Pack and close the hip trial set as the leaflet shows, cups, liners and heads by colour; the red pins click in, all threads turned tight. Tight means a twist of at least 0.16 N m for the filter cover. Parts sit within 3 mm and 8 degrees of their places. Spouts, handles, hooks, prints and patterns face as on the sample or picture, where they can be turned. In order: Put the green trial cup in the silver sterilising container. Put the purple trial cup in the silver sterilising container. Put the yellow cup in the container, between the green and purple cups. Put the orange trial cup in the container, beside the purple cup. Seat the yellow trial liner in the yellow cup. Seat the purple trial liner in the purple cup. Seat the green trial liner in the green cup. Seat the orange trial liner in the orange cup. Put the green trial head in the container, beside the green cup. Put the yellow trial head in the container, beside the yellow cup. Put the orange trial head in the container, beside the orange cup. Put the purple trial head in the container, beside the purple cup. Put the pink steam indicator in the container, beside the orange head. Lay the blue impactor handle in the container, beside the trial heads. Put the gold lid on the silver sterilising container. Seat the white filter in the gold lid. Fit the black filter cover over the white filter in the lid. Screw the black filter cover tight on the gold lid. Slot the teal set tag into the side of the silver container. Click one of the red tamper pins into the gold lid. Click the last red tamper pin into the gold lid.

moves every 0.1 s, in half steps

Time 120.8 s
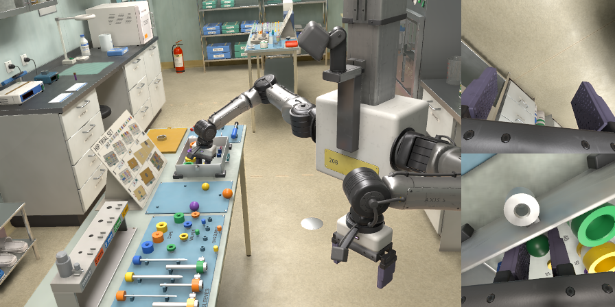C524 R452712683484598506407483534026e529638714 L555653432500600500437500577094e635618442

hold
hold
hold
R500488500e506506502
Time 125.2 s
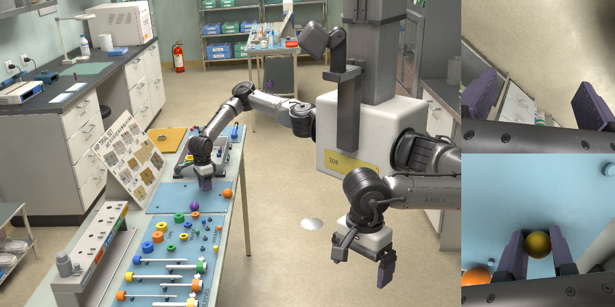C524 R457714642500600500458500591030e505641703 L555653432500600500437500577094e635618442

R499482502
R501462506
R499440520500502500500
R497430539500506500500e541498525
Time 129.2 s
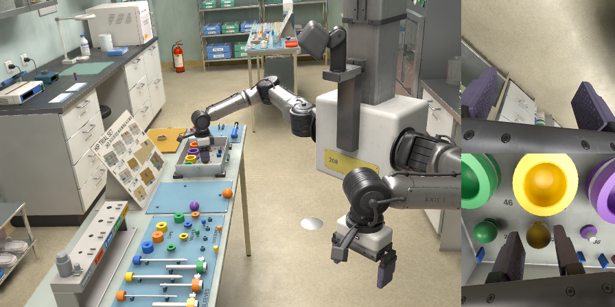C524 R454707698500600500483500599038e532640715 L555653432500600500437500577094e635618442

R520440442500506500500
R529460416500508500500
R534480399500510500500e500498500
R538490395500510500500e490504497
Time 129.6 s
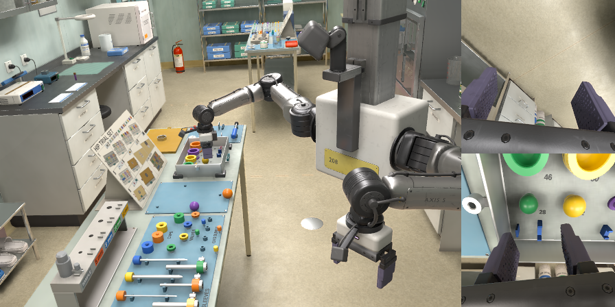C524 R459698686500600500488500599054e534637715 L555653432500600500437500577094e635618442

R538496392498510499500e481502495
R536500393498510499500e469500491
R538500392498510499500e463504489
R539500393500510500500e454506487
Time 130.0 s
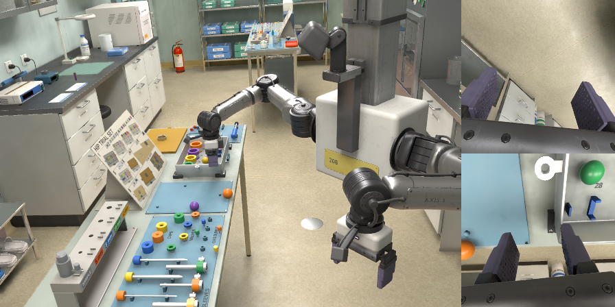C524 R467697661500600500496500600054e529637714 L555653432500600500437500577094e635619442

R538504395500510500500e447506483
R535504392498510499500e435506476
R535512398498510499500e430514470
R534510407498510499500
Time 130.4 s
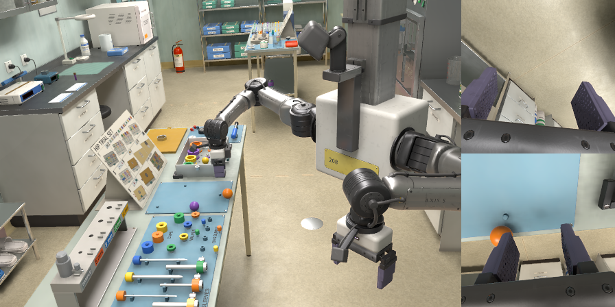C524 R475698639500600500503500600054e516640709 L555653432500600500437500577094e635618442

R528516420500508500500
R521518438500506500500
R515516456498506499500
R511514473
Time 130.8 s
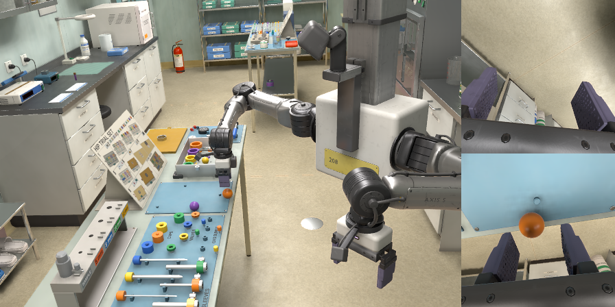C524 R479701626500600500508500600054e504641702 L555653432500600500437500577094e635618442

R506510487
R502504494
hold
hold
hold
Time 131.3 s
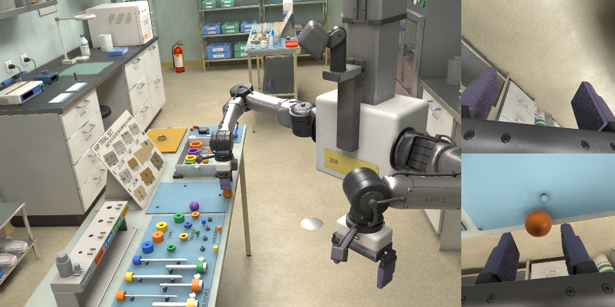C524 R480703624500600500509500600054e502641701 L555653432500600500437500577094e635618442

R500516500
R499534502
R500544500
R502544501
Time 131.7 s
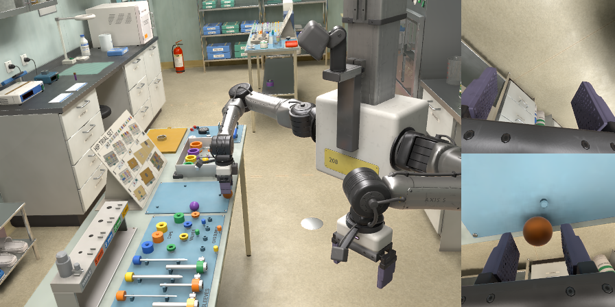C524 R480708624501600500509500600054e501641700 L555653432500600500437500577094e635618442

R500534500
R499524502
hold
R500504500
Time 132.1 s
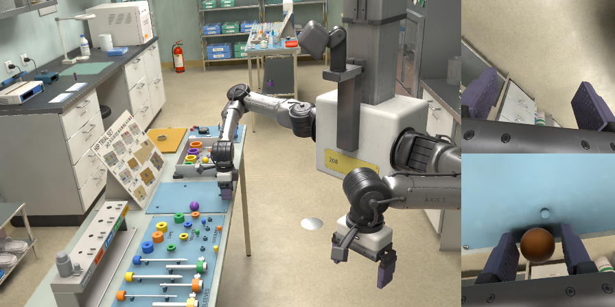C524 R480714624500600500509500600054e499642699 L555653432500600500437500577094e635618442

hold
R500500500502500501474
R500500500
hold
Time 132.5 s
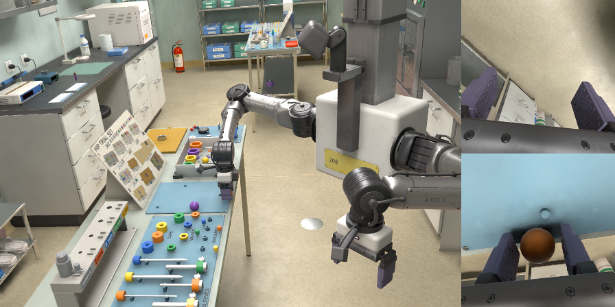C524 R480714624500600501509500600049e499642699 L555653432500600500437500577094e635618442

hold
hold
hold
hold
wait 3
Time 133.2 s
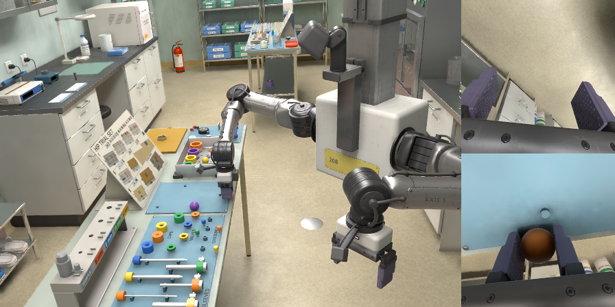C524 R480714624500600500509500600038e499642699 L555653432500600500437500577094e635618442

R502480501
R499458507
R494436526e542492531
R487426551e563492540
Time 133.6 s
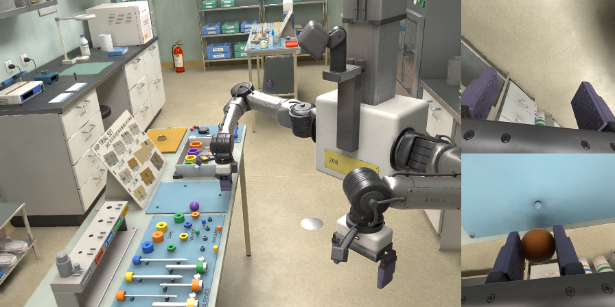C524 R479704627500600500509500600038e503641702 L555653432500600500437500577094e635618442

R483434579e584490549
R480452596e594488549
R477472607e593488541
R478484611500500500500e588488531
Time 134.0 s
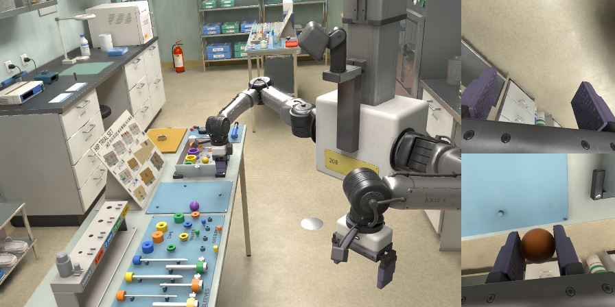C524 R475695647500600500509500600038e521639711 L555653432500600500437500577094e635618442

R477492612e581488526
R476496614e571492520
R476500614e560496515
R474502613e548496510
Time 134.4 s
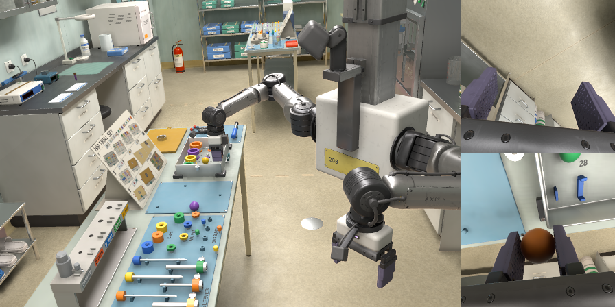C524 R471695670500600500509500600038e537637716 L555653432500600500437500577094e635618442

R476502614e536500506
R476498614e527500504
R477500612
R476500611
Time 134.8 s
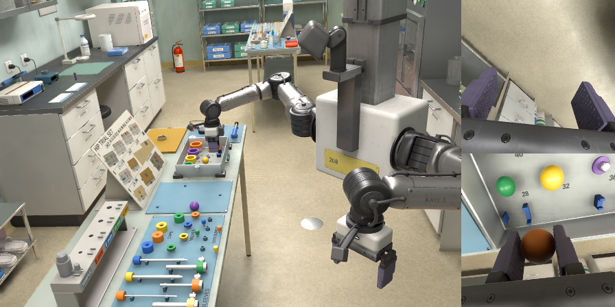C524 R466695694500600500509500600038e543637717 L555653432500600500437500577094e636618442

R474500613
R474502613e493508499
R474506613e486514499
R476510611
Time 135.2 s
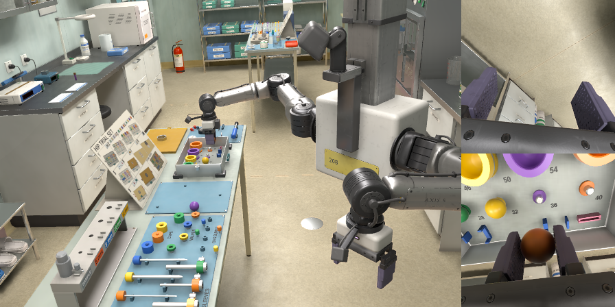C524 R461695717500600499509501600038e543638717 L555653432500600500437500577094e635618442

R477516602
R479524591
R483534563
R489542537
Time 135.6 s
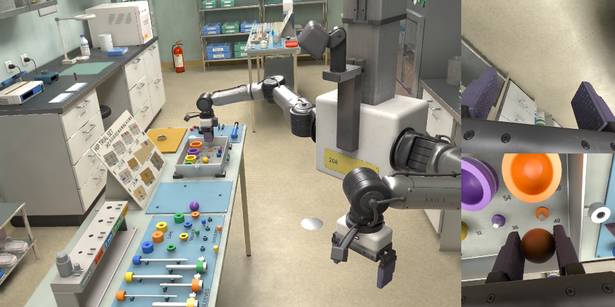C524 R458700733500600499509501600038e537640716 L555653432500600500437500577094e635618442

R493538515
R498526503
R498512499
hold
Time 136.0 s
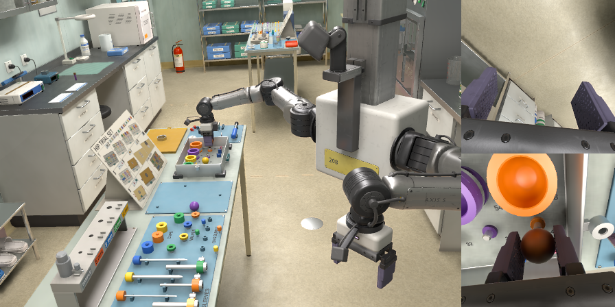C524 R457706735500600500509500600038e535642715 L555653432500600500437500577094e635618442

hold
hold
R500508500
R500518500
R500522500
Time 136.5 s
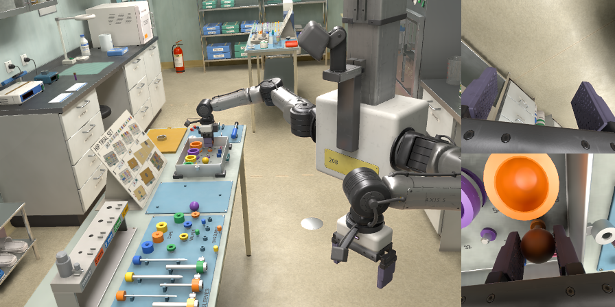C524 R457708735500600500509500600038e535642715 L555653432500600500437500577094e635618442

R500522500
R500518500
R500514500
R500508500
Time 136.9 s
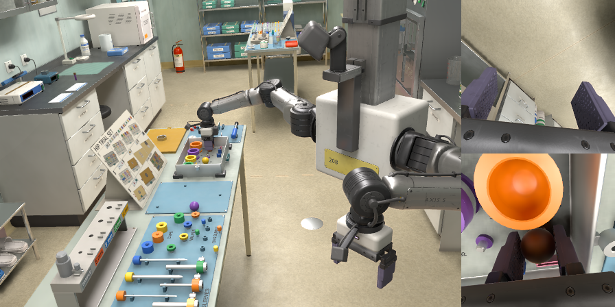C524 R457712735500600500509500600038e534644715 L555653432500600500437500577094e635618442

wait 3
R500500500500500500510
R500500500500500500508
hold
hold
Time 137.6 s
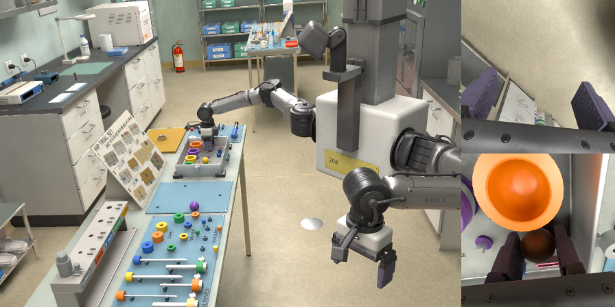C524 R457712735500600500509500600044e534644715 L555653432500600500437500577094e635618442

hold
hold
R500490500
R500470500
R499448492500498500504
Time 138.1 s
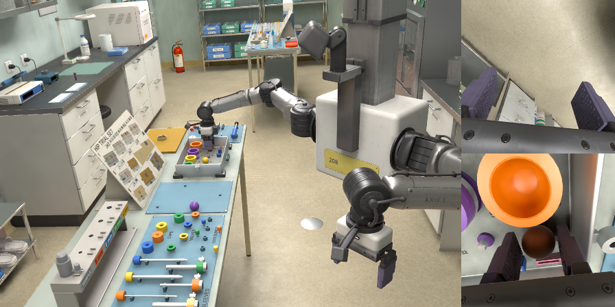C524 R457709735499600500509500600046e534643715 L555653432500600500437500577094e635618442

R499432479500494500500e515486504
R497440449500488500500
R494466414500480500500
R494490388500474497500
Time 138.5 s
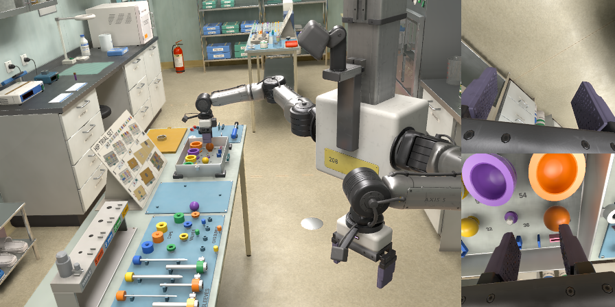C524 R457698728499600500503500600050e537640716 L555653432500600500437500577094e635618442

R495498381498474499500
R494500383500474500500
R494502383500472500500
R492502381498472499500e468504492
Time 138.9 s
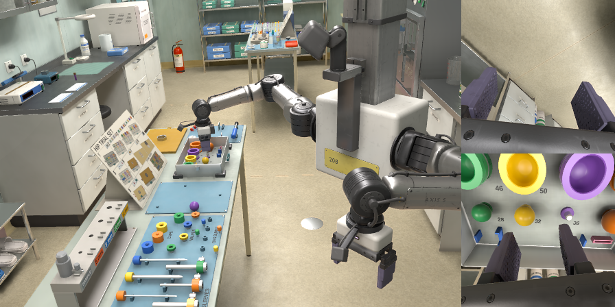C524 R455698701500600501482499598050e535638715 L555653432500600500437500577094e635618442

R492500381498472499500e462508490
R492500381500474500500e456510488
R494500383499474502500
R494500383497472500500
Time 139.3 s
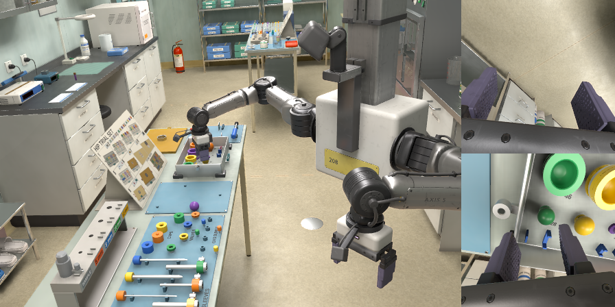C524 R454698677500600501463499593050e526639713 L555653432500600500437500577094e635618442

R494500383498472499500
R493500384500472500500
R494500383500472500500
R494502383500474500500
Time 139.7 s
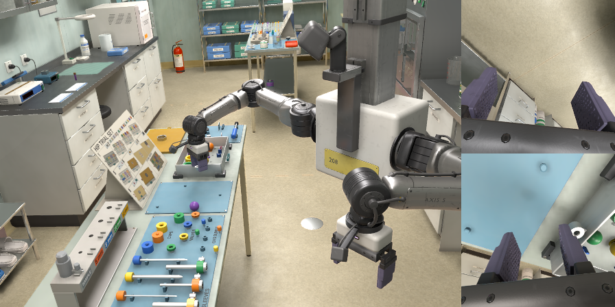C524 R452698653500600500445499584050e512640707 L555653432500600500437500577094e635618442

R494500383498474499500
R493502384498474499500
R493504384500472500500
R493508387500474500500
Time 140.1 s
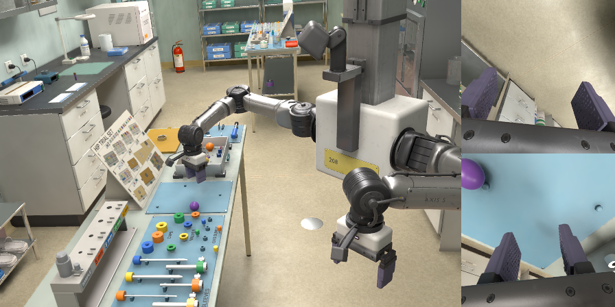C524 R451698629500600500430500572050e495642696 L555653432500600500437500577094e635618442

R495512394500476500500
R497516411500480500500
R498518429499482502500
R497518449499488502500
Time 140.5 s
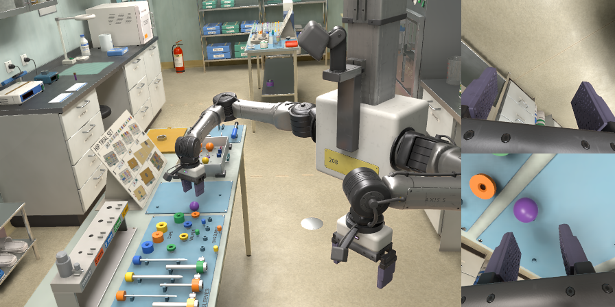C524 R450701610500600500420500560050e483645684 L555653432500600500437500577094e635618442

R498514468500492500500
R500510484
R499504494
hold
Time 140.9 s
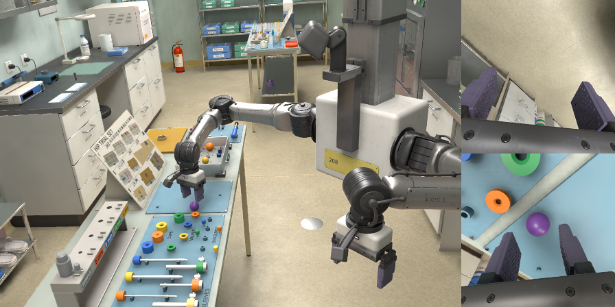C524 R449703605500600501418500558050e480646680 L555653432500600500437500577094e635618442

hold
hold
R500516500
R500532500
R500544500
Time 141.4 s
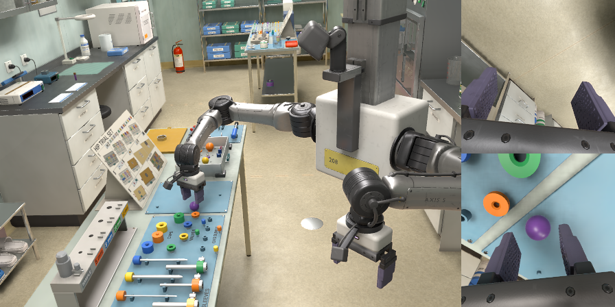C524 R449707605500600500418500558050e480647680 L555653432500600500437500577094e635618442

R500542500
R500532500e497500498
R500520500
R499510502
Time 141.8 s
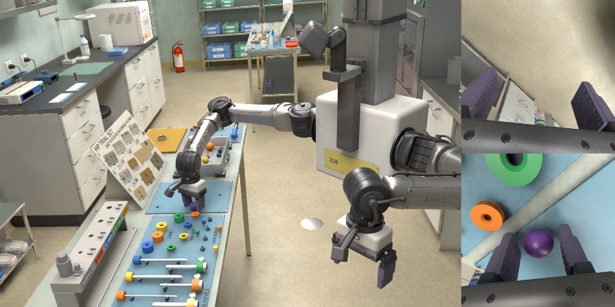C524 R449713605500600500418500558050e479647679 L555653432500600500437500577094e635618442

hold
R500500500
R500500500500500500475
hold
hold
